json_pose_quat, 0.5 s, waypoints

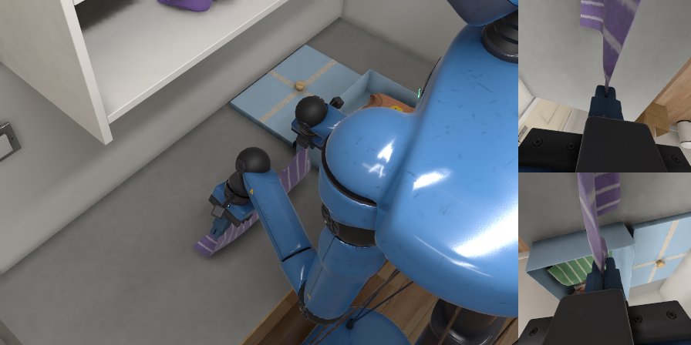R 433 -211 194, 17 -37 -91, 99 5 16, 6. L 435 159 194, 17 37 -91, -99 7 -15, 2. Base. Camera -82 649 1333, 39 -48 -79, -77 -64 1
{"right": {"position": [0.433, -0.211, 0.194], "rotation": [0.193, 0.683, 0.700, -0.076], "gripper": 0.006}, "left": {"position": [0.435, 0.159, 0.194], "rotation": [0.193, -0.679, 0.704, 0.077], "gripper": 0.002}, "base": [0.000, 0.000, 0.000]}

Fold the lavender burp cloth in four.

{"right": {"position": [0.396, -0.211, 0.171], "rotation": [0.178, 0.685, 0.700, -0.093], "gripper": 0.000}, "left": {"position": [0.398, 0.159, 0.171], "rotation": [0.177, -0.681, 0.704, 0.092], "gripper": 0.000}}
